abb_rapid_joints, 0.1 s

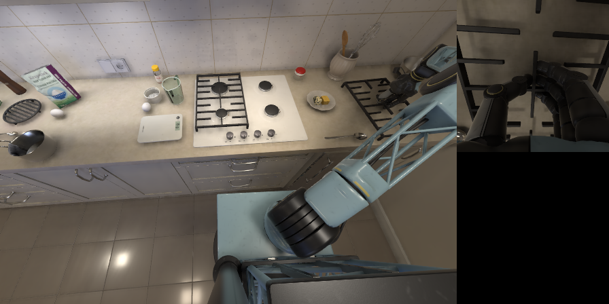R joints 59 60 20 55 -13 62 41, 667 -690 29, 14 -2 -99, 9 -100 3, 0, tips 0 -11 175, 30 13 178, 0 13 178, -30 9 178. Torso joints 486. Base. Camera 6 200 713, 49 -2 -87, -5 -100 0
MoveAbsJ [58.9,59.7,19.6,54.6,-12.8,61.5,40.6], vmax, fine, tool0;
g_MoveTo 0.4;
Set_thumb [0.0,-10.9,174.9];
Set_index [30.3,13.4,177.6];
Set_middle [0.0,12.8,177.6];
Set_ring [-30.3,9.2,177.5];
Set_torso [486.0];
Set_base [0.0,0.0,0.0];

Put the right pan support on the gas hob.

MoveAbsJ [59.0,58.7,19.5,54.9,-12.8,61.8,40.5], vmax, fine, tool0;
g_MoveTo 0.0;
Set_thumb [0.0,15.8,159.8];
Set_index [30.3,-1.6,171.1];
Set_middle [0.0,-2.0,171.0];
Set_ring [-30.3,-4.8,171.1];
Set_base [0.1,0.0,0.0];
